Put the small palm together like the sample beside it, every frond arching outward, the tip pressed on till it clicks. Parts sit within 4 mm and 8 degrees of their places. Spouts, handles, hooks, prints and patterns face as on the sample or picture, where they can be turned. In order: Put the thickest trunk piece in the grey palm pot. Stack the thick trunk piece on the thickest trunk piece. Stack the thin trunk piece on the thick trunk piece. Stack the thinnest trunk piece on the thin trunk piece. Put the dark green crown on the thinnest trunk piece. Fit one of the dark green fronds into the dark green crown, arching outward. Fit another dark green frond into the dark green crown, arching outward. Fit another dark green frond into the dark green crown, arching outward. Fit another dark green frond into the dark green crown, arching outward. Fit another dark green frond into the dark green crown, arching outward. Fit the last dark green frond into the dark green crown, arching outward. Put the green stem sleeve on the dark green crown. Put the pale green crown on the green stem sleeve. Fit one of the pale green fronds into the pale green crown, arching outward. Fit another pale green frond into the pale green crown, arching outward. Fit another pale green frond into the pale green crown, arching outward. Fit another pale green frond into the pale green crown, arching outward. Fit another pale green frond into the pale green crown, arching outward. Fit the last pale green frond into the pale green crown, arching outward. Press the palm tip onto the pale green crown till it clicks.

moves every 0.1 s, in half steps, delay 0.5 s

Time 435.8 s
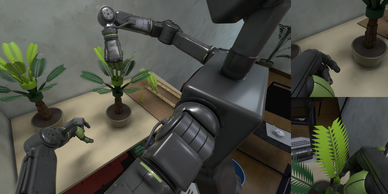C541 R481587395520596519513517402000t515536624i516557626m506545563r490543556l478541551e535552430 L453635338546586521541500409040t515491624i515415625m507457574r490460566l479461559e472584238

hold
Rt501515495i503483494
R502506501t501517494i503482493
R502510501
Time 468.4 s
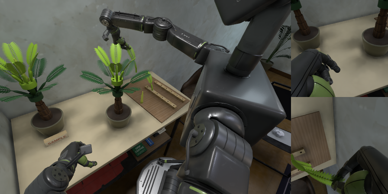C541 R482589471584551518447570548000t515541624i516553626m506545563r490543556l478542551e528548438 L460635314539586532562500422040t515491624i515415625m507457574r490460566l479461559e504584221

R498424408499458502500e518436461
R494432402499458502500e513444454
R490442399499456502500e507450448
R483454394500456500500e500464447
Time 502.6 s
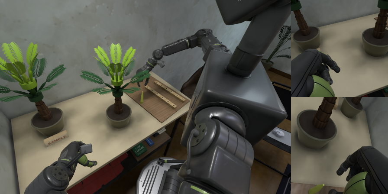C541 R508644445504600492408501461017t515524624i515570625m507543574r490540566l478539559e596564466 L460634314539586531562500422040t515491624i515415625m507457574r490460566l479461559e503585222

hold
R502498497
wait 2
R501500498
R502510497
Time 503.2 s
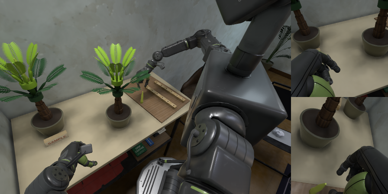C541 R509646445504600493409500459017t515524624i515570625m507543574r490540566l478539559e595565466 L460635314539586531562500422040t515491624i515415625m507457574r490460566l479461559e503584221

R505524496
R505532496
R504534495
R502534497
R504534495498500499500
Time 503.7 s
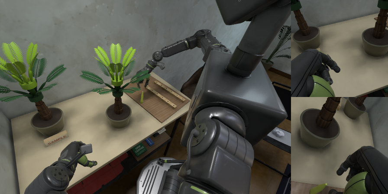C541 R509646444504600492409500459017t515524624i515570625m507543574r490540566l478539559e595565466 L460634314539586532562500422040t515491624i515415625m507457574r490460566l479461559e503584221

R504534495
R502534497
R504530498e487508500
R504522498e487504500
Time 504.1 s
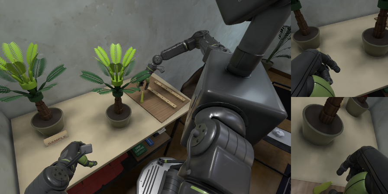C541 R509652444504600492409500459017t515524624i515570625m507543574r490540566l478539559e593567467 L460635314539586531562500422040t515491624i515415625m507457574r490460566l479461559e503585222

R501510498
R501502498
hold
hold
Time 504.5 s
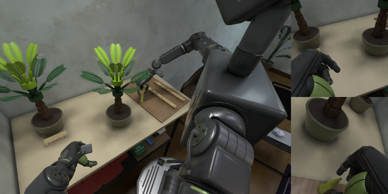C541 R510661443504600492409501459017t515524624i515570625m507543574r490540566l478539559e590570467 L460635314539586532562500422040t515491624i515415625m507457574r490460566l479461559e503584221

Rt500504500i500495500
hold
Rt500504500i500495500
Rt500504500i500495500
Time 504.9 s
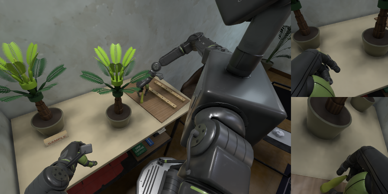C541 R510664442504600492409500459017t515524624i515570625m507543574r490540566l478539559e588571467 L460634314539586532562500422040t515491624i515415625m507457574r490460566l479461559e503585221

Ri500495500
Rt500504500i501494500
Rt500504500i501494500
Rt500504500i501494500
Rt500502500i500497499
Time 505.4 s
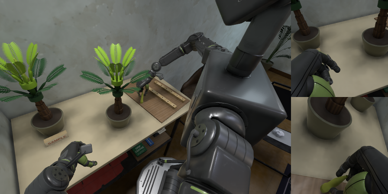C541 R510664442504600492409500459011t515528624i515565626m507543574r490540566l478539559e588571467 L460635314539586531562500422040t515491624i515415625m507457574r490460566l479461559e503585221

Rt501506498i501493497m500500499r500500498l501500499
Rt501511496i501490495m500500497r500500497l501501497
Ri502490496
Rt501512497i502489497m500500497r500500497
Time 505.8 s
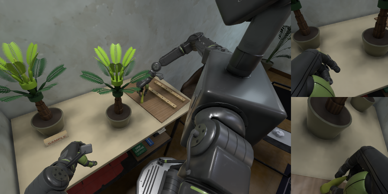C541 R510664442504600492409500459005t515531624i516560626m507543574r490540566l478539559e588571467 L460635314539586532562500422040t515491624i515415625m507457574r490460566l479461559e503585221

Rm500500497r500500497l500500498
Rm500500497l500500498
Rm500500497r500500497l500501498
hold
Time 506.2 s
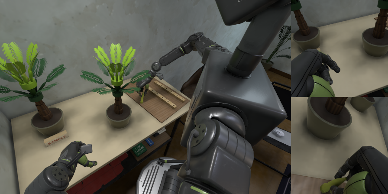C541 R510664442504600492409501459004t515531624i516558625m507543573r490540564l479539558e588571467 L460635314539586531562500422040t515491624i515415625m507457574r490460566l479461559e503585221

R500492500m500500497r500501497l500501498
R500478500
R504462501
R509448502t502512497m500501497r500501498l500501498
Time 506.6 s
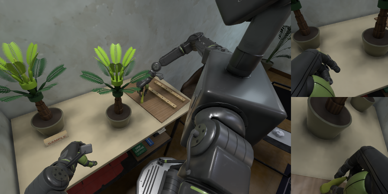C541 R510664442504600492409500459003t515532624i516558626m507543569r490540561l479540555e588571467 L460634314539586532562500422040t515491624i515415625m507457574r490460566l479461559e503585221

R514432501
R519412502
R523396503r499501499
R526388502
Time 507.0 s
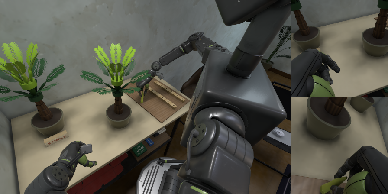C541 R510663442504600492409501459004t515532624i516558626m507544566r490541558l478541553e589570467 L460635314539586531562500422040t515491624i515415625m507457574r490460566l479461559e503585221

R523386500
R518384496
R512382494
R507382490
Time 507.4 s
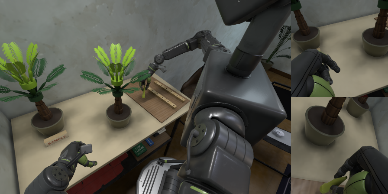C541 R512648443504600492409500459004t515532624i516558626m507545563r490542556l478542551e598566466 L460634314539586532562500422040t515491624i515415625m507457574r490460566l479461559e503585221

R501382486
R495382484
R487382480e467470507
R483386477e461460508
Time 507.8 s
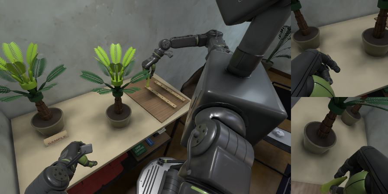C541 R517623443504600492409500459004t515532624i516558626m507545563r490542556l478542551e610565463 L460634314539586532562500422040t515491624i515415625m507457574r490460566l479461559e503585222

R476388472e450450507
R472392468
R465394463
R459396461
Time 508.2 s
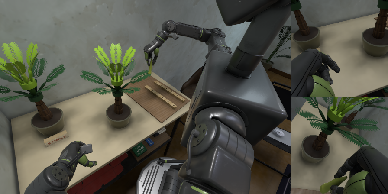C541 R517597441504600492409500459004t515532624i516558626m507545563r490542556l478542551e610562464 L460634314539586532562500422040t515491624i515415625m507457574r490460566l479461559e503585222

R453400456
R448406450e430430479
R443416443t503511496r500501500
R436424438
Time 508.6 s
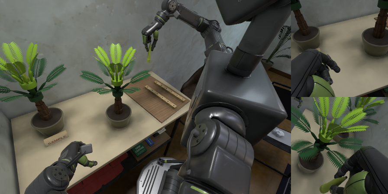C541 R512572435504600492409500459004t515532624i516558626m507545563r490542556l478542551e599552465 L460635314539586531562500422040t515491624i515415625m507457574r490460566l479461559e503585222

R430442434
R425462427e423450453
R425496427
R428530430
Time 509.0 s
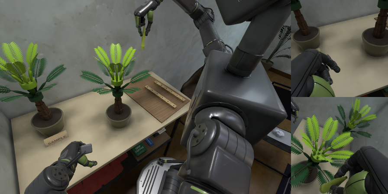C541 R501551426504600491409500459004t515532624i516558626m507545563r490542556l478542551e584538462 L460635314539586531562500422040t515491624i515415625m507457574r490460566l479461559e503585222

R442564440
R463588459e471520498
R481596478
R493586490500502503500
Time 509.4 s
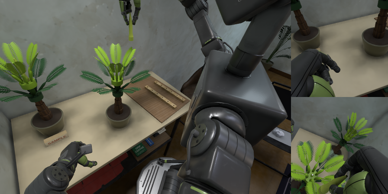C541 R486538411505600491409501459004t517532624i516558626m507545563r490543556l478542551e566525453 L460635314539586531562500422040t515491624i515415625m507457574r490460566l479461559e503585221

R498568496
R501546498
R503526500t500511497
hold
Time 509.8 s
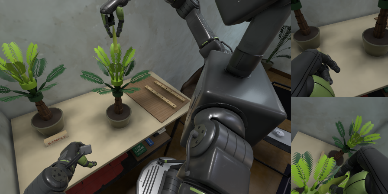C541 R472551397505600492409501459004t517532624i516558626m507545563r490543556l478542551e554525448 L460635313539586532562500422040t515491624i515415625m507457574r490460566l479461559e503584221

hold
hold
hold
hold
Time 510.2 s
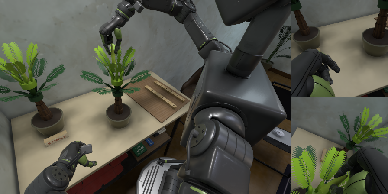C541 R470566396504600492409500459004t517532624i516558626m507545563r490543556l478542551e553531451 L460634314539586532562500422040t515491624i515415625m507457574r490460566l479461559e504584221

R503498502
hold
R503498502
hold
hold
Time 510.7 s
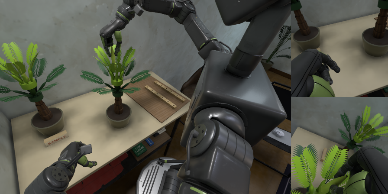C541 R470567396504600492409500459004t516532624i516558626m507545563r490543556l478542551e553531451 L460635314539586532562500422040t515491624i515415625m507457574r490460566l479461559e504584221

R511506509499500502500
R518516516499500504500e521510516
R518528516498500506500e524514518
R513536510497500508500e518518516
R506536505
R502528501
R502514501
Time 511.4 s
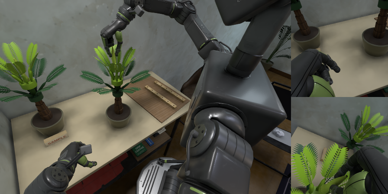C541 R471568396503600491409499459004t516532624i516558626m507545563r490543556l478542551e554532452 L460635313539586532562500422040t515491624i515415625m507457574r490460566l479461559e503584221

hold
hold
hold
R503500500
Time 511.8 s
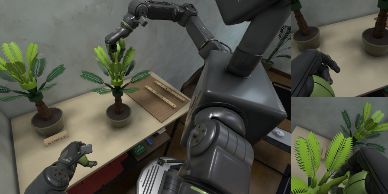C541 R473575399499600490409495459004t516532624i516558626m507545563r490543556l478542551e558535456 L460634314539586532562500422040t515491624i515415625m507457574r490460566l479461559e503584221

R503504500
R504508498
R503508500
R502508501
R502510501
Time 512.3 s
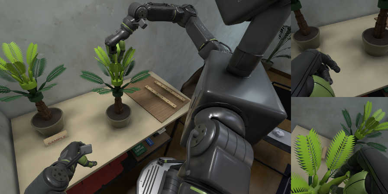C541 R473577399499600490409495460004t516532624i516558626m507545563r490543556l478542551e558536456 L460635314539586532562500422040t515491624i515415625m507457574r490460566l479461559e503584221

R504514501
R504514501
R502510501
R502498501
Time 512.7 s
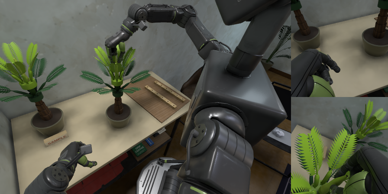C541 R473579398499600490409495459004t516532624i516558626m507545563r490543556l478542551e558537456 L460635314539586532562500422040t515491624i515415625m507457574r490460566l479461559e503584221

R504496501
hold
hold
hold
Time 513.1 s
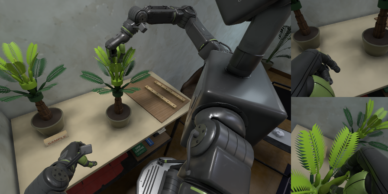C541 R473581398499599490409495459004t516532624i516558626m507545563r490543556l478542551e558538457 L460635314539586532562500422040t515491624i515415625m507457574r490460566l479461559e503584221

R504500501t501517494i503482492m500500501r500500501
R503506502t502527489i505472486l501499501
R503512502t502529488i505470485
R504516501t502530487m500500499r500500499
R504518501l500501499
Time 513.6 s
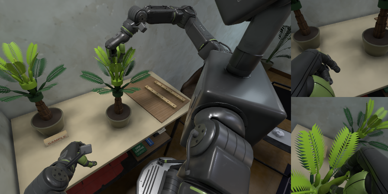C541 R473581398499600490409495459004t516532624i516558626m507545563r490543556l478542551e558538457 L460635314539586532562500422040t515491624i515415625m507457574r490460566l479461559e503584221

R505520504
R505520504t503528488i505470485
R505518504
R505520504
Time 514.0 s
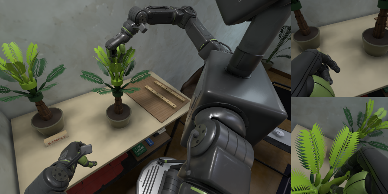C541 R473581398498599490409494460003t516533624i516557625m507545564r490543557l479541552e558538457 L460634313539586532562500422040t515491624i515415625m507457574r490460566l479461559e503584221

R505522504
hold
hold
R505518504
R503512502t503526489i505472486
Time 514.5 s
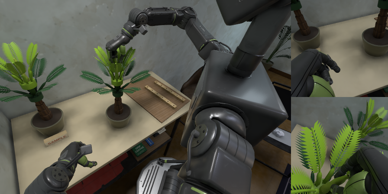C541 R473582398498599490409494460002t515534623i516558626m507545563r490543556l478542551e558539457 L460635313539586532562500422040t515491624i515415625m507457574r490460566l479461559e503585222

R502506504
R502502504502500497500t503525490i505473487
R502498504i505474487
R503494502i505474488
R503492502t503524490
R503494502500500500500t502521492i504478490
Rt502523491i504476489
